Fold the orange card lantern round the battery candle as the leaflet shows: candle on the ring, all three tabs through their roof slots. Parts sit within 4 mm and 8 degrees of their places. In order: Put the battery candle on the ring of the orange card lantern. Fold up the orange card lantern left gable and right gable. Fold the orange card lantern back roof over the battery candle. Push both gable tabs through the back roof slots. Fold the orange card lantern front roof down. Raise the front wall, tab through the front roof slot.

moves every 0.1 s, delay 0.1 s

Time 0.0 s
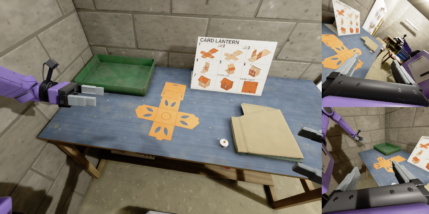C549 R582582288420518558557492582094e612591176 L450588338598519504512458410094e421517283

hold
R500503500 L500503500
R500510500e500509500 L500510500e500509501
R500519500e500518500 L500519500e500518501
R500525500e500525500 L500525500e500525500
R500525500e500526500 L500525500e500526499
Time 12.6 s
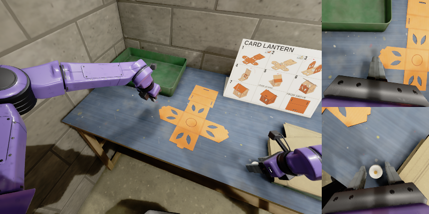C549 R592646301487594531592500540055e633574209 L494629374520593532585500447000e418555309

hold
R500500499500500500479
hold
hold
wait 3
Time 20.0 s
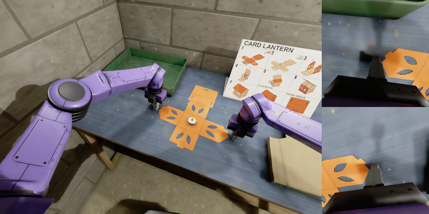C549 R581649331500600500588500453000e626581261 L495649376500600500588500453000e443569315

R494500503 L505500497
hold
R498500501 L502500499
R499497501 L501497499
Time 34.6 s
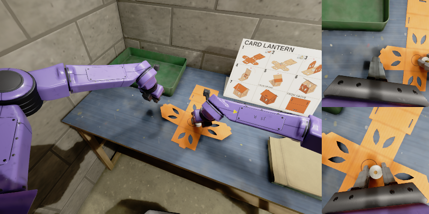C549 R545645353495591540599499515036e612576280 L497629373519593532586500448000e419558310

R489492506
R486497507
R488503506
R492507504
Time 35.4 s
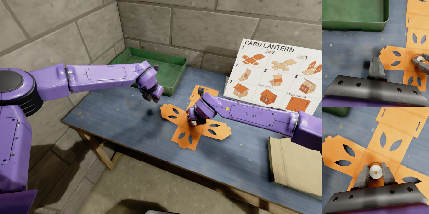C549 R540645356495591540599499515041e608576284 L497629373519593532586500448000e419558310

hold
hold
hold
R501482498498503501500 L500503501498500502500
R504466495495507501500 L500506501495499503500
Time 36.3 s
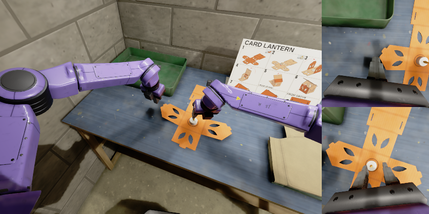C549 R547633351498595532600502501029e611570281 L497632374513597523587500450000e424558311

R560500469487518502472e530500466 L501510502489497506500
R561503469487518502500e529502464 L501511502489498507500
R561505468487518502500e526503464 L501513502489498506500
R559508469487518502500e521503468 L501516502490498506500
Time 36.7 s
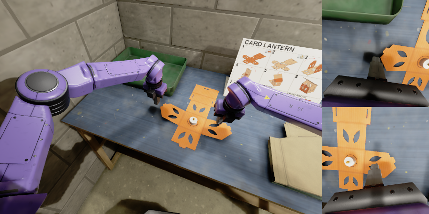C549 R567632341500598519598504479000e621569270 L497636374505599509588500453000e433561313

R548520474487517501500e515507476 L500520501492498504500
R534531481488515501500 L500520501
R518535488490512501500 L499518501498499501500
R508529494493509501500 L499514501
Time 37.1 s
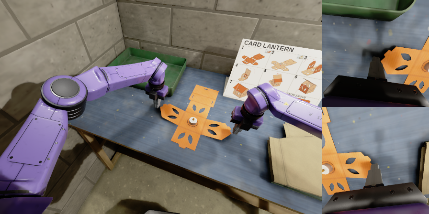C549 R582639333500600504592502460000e626571261 L497642375500600500589500455000e442566315

R502518497
L500503500
L500501500
R500501500
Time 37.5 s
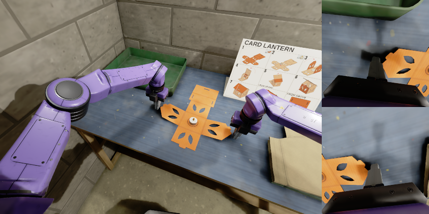C549 R583645332499600500589500455000e626574262 L497645375500600500589500455000e443568315

hold
hold
R497500500 L502500499
R494499500 L504500498
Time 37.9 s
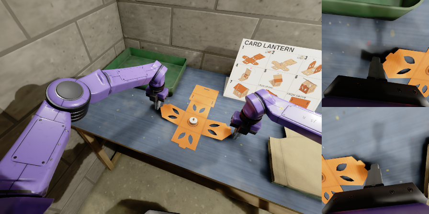C549 R583646332499600500589500455000e626574262 L497645375500600500589500455000e443568315

R493500501 L505500497
R494499502 L504499498
R496497502 L503497498500500499500
R497494501501500502500 L503494499499500498500
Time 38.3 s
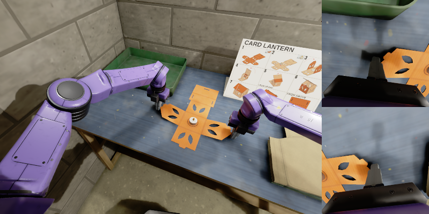C549 R581645332500600500589500455000e626574263 L498645374500600500589500455000e444568315

R497489501503500506500 L504489498497500495500
R495484502505500509500 L506484497495500491500
R492479504507500513500 L509479495494500487500
R489477505507500515500 L511477494493500485500
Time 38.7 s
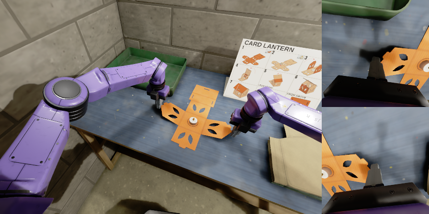C549 R580641333493600503589508455000e627574261 L500641374507600497589492455000e442568315

R491483504505500512500 L509482495494501488500
R495491503503500506500
L502498500499500498500
hold
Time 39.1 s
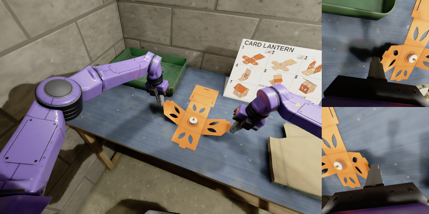C549 R577636334481598509587522456000e629574256 L503636372519598490587479455000e439567315

hold
R493491503503500506500 L506492496497500494500
R486482507505500512500 L513483493494500489500
R479476510508500516500 L521476489492500484500
R475475512508500517500 L525475487492500483500
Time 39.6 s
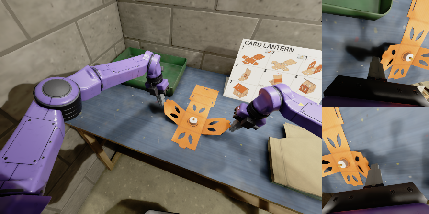C549 R575633335475596512586528456000e629574255 L504634371524596488586473457000e437567315

R472480514508500517500 L528479486492500483500
R470485516508500516500 L530485485492500484500
R468490516507500514500 L532490484493500486500
R467494516506500511500 L533494484494500489500
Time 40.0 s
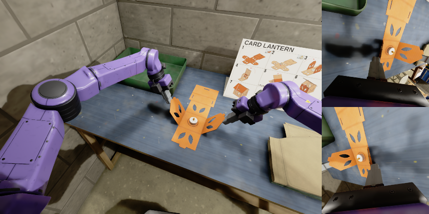C549 R566626340457588521578548460000e630575255 L513626367542588479579453460000e436569315

R467496516 L533497484
R468499515 L532499484
R470501515 L530502485
R474503513e489506519 L526503487500500499500
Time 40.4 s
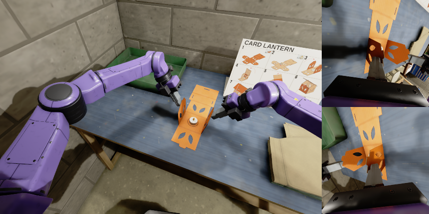C549 R555624346449582525573557463000e627576260 L525625361550583474574444463000e439572315

R482503509e492506513 L518503490
Re496505506
R506499497 L494499502
R519498490 L481498509
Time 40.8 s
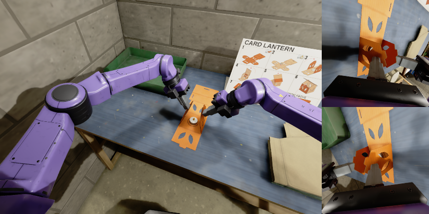C549 R548625349449582525573557463000e624578266 L532625357551582474573443463000e442572315

R531500484 L469500516
R537504481500500501500 L463504519
R539511480 L460511520499500499500
R539518481501500502500 L461518519499500498500
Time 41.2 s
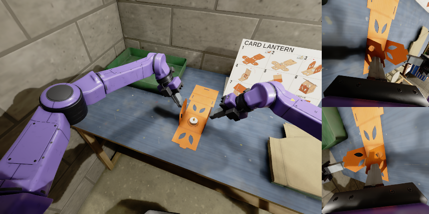C549 R557626345449582526573557463000e628578259 L523626362551582475573443463000e438573315

R535527482502500503500 L463527518498500497500
R533532488502500504500 L468531514499500497500
R530527506502503506500 L475526503506498498500
R529518529503505506500 L484516491514496500500
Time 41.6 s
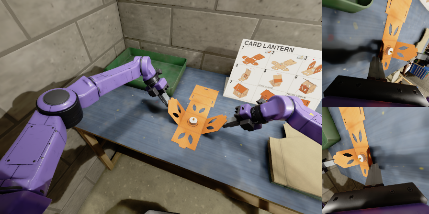C549 R569633339446580527571560464000e632579247 L510634368554580473571440464000e434577315

R525511546504507506500 L489507482519495502500
R521508553504507506500 L492501479521494503500
R516508557504507506500 L493500479522494503500
R511508558504507505500 L494499479522494502510
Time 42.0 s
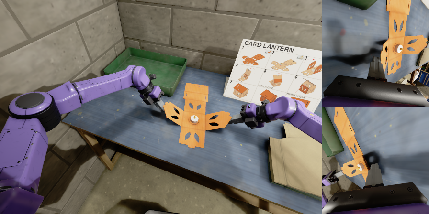C549 R579639351442574534564567462000e630582252 L505638364553584492574449457000e417576311

R507508559504507505500 L494499479522494502507
R503508559504507504500 L494499480521494502500e477482487
R502508558504507504500 L496500481521494502500
R502508554503506504500 L500500483521494502517
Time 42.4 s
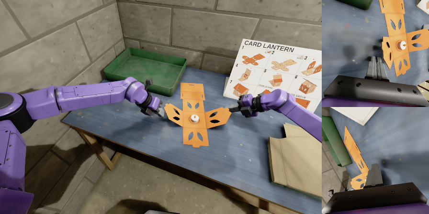C549 R582642371440569541556572460000e623587266 L503638357550584519579464451004e405571306

R502507546503505504500 L506501485522494503500
R501505537502504503500 L512501487522494503509
R500503523 L518502488522494503500
R499500511501502500500 L521501490522494502509
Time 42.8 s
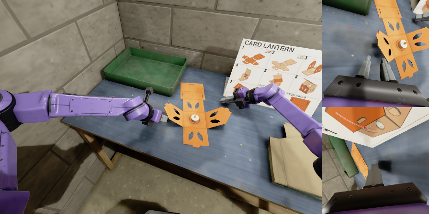C549 R583644387439565546551576460000e610591280 L504638352545578543584479449030e403567305

L522501491522494502500
R500499501 L521501492521494501517
L518500493517495501500
L514500494513496501500
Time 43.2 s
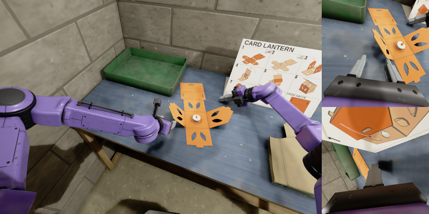C549 R583644390440564548550577460000e607591282 L511639349540565564587494452056e412570309

L508500496508497501500
L503500498
hold
hold
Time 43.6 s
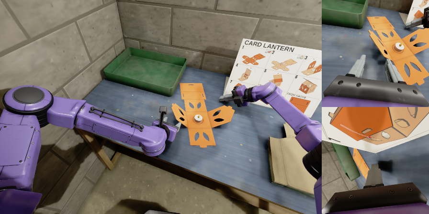C549 R583644390440564548550577459000e607591282 L515639347537558573589500455056e419571312

hold
L497500489500497500500
L497499479500494500500
L504499475500489500500
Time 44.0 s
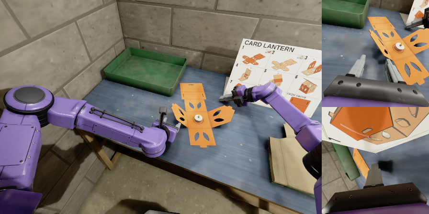C549 R583644390440564548550577459000e607591282 L514639345535557574590500457056e419571312

L514498479500484500500
L523498485500481500500
L527498489500480500500
L527498493500480500500
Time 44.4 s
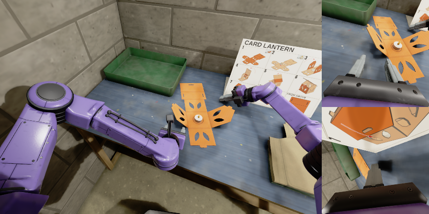C549 R583644390440564548550577459000e607591282 L519638338521557579596500474056e431570314

L523499497500482500500
L517500504500485500500
L510502509500489499500
L504502509500493499500
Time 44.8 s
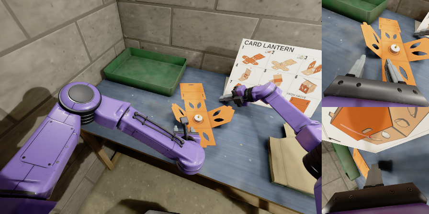C549 R583644390440564548550577459000e607591282 L526638338505557582600500494056e449571314

hold
hold
hold
L501504506500500501497
L501508512500500501497
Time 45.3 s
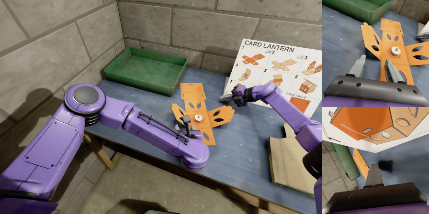C549 R583644390440564548550577459000e607591282 L527638340502557582600499499056e452572314

L501511516
L501512517
L500510515
L500509512
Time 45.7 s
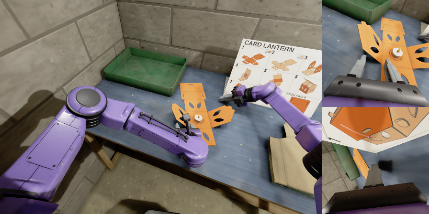C549 R583644390440564548550577459000e607591282 L527642344501557582600500499053e452575314

L499508508
L500507505
L500506502
L501505501
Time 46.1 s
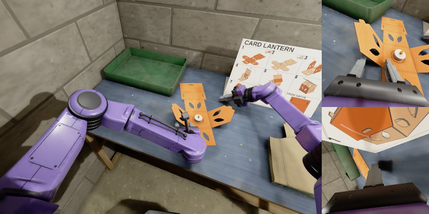C549 R583644390440564548550577459000e607591282 L527645348501557582600500499053e452577314

L505504500
L509504500
L513504500
L514504499
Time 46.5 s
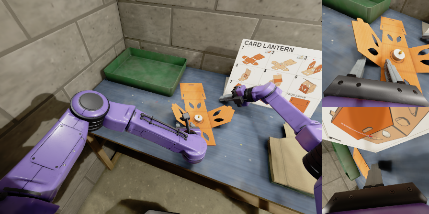C549 R583644390440564548550577460000e607591282 L529645349501557582600499499053e453578314

L511504499
L507504499499501501460
L503504500499501501460
L501504500499500501460
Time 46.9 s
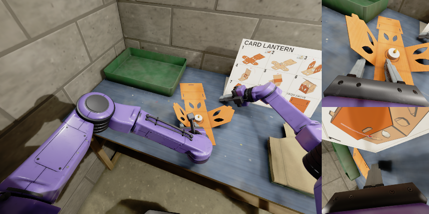C549 R583644390440564548550577460000e607591282 L533645348502556582600499499052e457579313

L500504500499500501480
hold
L500504500
hold
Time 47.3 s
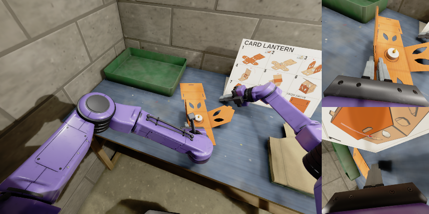C549 R583644390440564548550577460000e607591282 L533645348502556583600499498013e457579313

hold
hold
hold
L500502500
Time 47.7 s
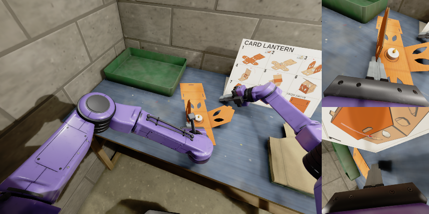C549 R583644390440564548550577460000e607591282 L533645348502556583600500498002e457579313

L500500500
L499499500499501501500
L498499501499502501500
L496499501499505500500
L494499501499507500500
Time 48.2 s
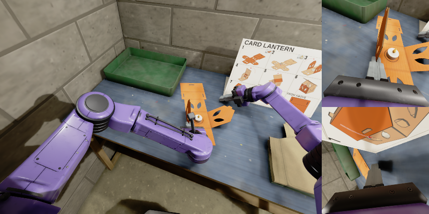C549 R583644390440564548550577459000e607591282 L533645348502557582600501497002e456578313

L492499502500509500500
L491500502500511500500
L489500503500513500500
L489500503500514500500
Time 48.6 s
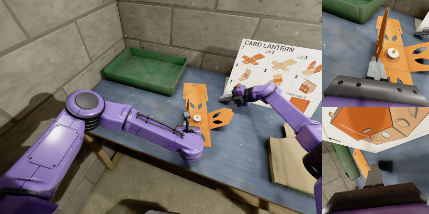C549 R583644390440564548550577459000e607591282 L530645349512557581599500486002e450578314

L488500504500515500500
L489500503499515500500
L489501503499514501500
L491500503500513500500
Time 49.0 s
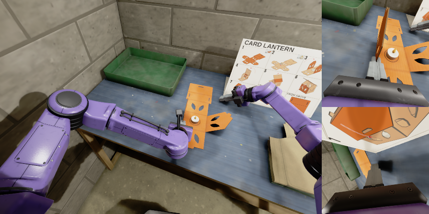C549 R583644390440564548550577459000e607591282 L527644350526557578595500468002e438578315

L492500503500511500500
L494500502500509500500
L496501502
L498502501500504500500
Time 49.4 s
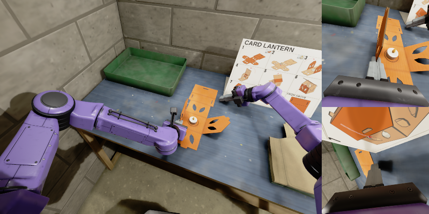C549 R583644390440564548550577459000e607591282 L524644351536557574590500457002e429578314

L499504501
L499505500
L499504500499500501500
hold
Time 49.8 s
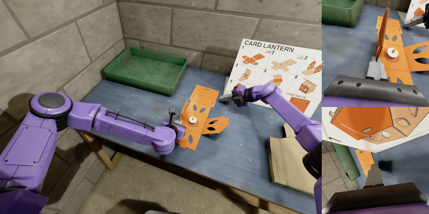C549 R583644390440564548550577460000e607591282 L524645352538556573589500454002e427578314

hold
hold
R498492497502495497500
R497483493504490494510
R497473490506485491507
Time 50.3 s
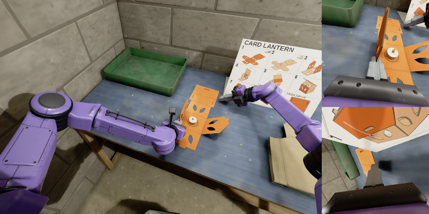C549 R583643389440565547552576462000e607591282 L524645352538556574589500454002e427578314

R497470489507482490500
R497468489507481490500
R496468488507481490514
R495470488508481489500
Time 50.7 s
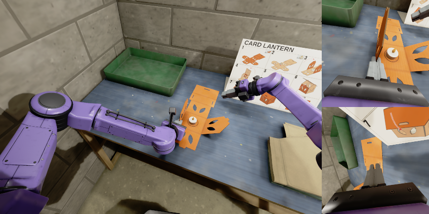C549 R581633386439568540567571480007e611585281 L524645352538556574589500454002e427578314

R492473487508480489507
R489479487507480489500
R487484487507481489505
R483490486507481489500
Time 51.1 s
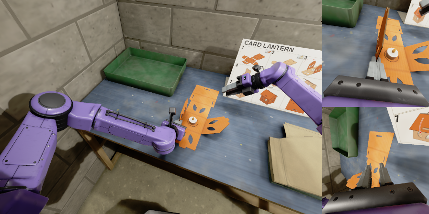C549 R579624381440573533578563504030e613579279 L524645352538556574589500454002e427578314

R481494485507481489504
R479497484507481489500
R479497485507481490503
R479498485507481490500
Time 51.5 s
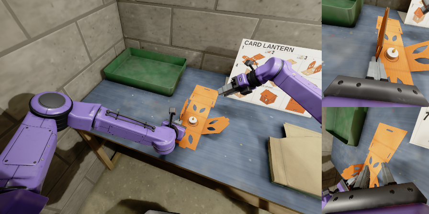C549 R572621376444578526582550527037e614576278 L524645352538556574589500454002e427578314

R479497485508481489503
R478497485508481489500
R479498485507480489503
R479498485507480489500
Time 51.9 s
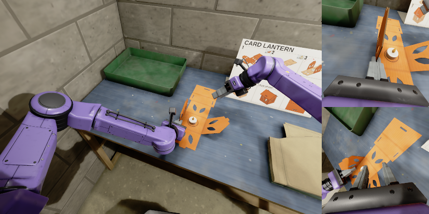C549 R565620370449583522579536550043e615574278 L524645352538556574589500454002e427578314

R479498485507481489503
R479497485508481489500
R479497485507481490500
R479497486507481490500
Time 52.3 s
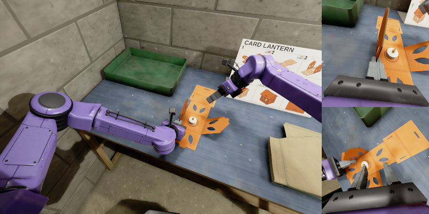C549 R557619365456588518569520569046e615571278 L524645352538556574589500454002e427578314

R479499486507481489506
R476504485508481489500e496498504
R472512483507482490500e495500505
R469525484505487493500e495507505
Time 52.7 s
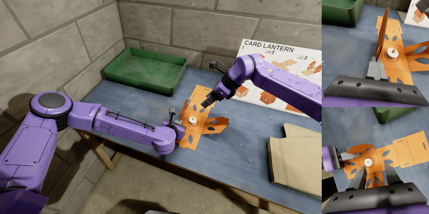C549 R550620360463592517553505585052e613568279 L524645352538556574589500454002e427578314

R470534486
R475534490
R482528493500499500503
R489517496
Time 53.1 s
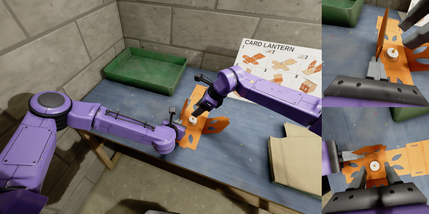C549 R540629355466593517546500589052e611570281 L524644352538556574589500454002e427578314

R495508498500500500500
hold
hold
hold
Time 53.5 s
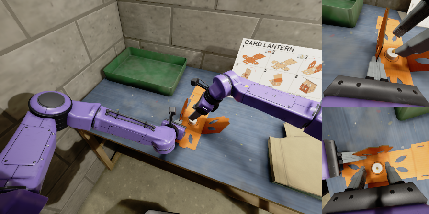C549 R538632354466593517545500589055e611572282 L524644352538556574589500454002e427578314

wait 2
R501515502
R502530503500500500497
R502537503
R501532502
R500520501
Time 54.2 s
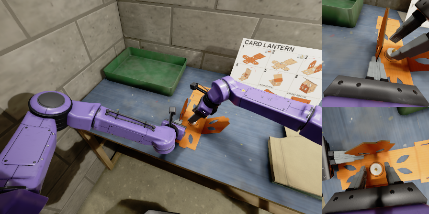C549 R538640355467593517545500589052e610575282 L524644352538556574589500454002e427578314

hold
hold
hold
hold
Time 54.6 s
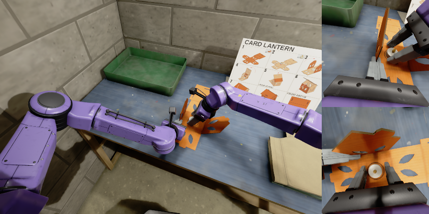C549 R538645355466593517545500589052e609577283 L524644352538556574589500454002e427578314

R500500501500500500481
hold
hold
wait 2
R500500500500500500496
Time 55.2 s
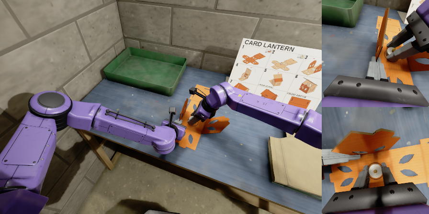C549 R538645355466593517545500589036e609577283 L524644352538556574589500454002e427578314

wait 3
R500499501
R500497500
R502497500
R503498499
R503501499
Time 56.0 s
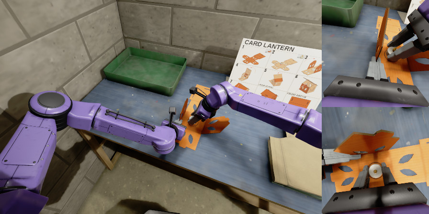C549 R539644355466593517545500589036e610577282 L524644352538556574589500454002e427578314

R501503499
hold
R500503500
hold
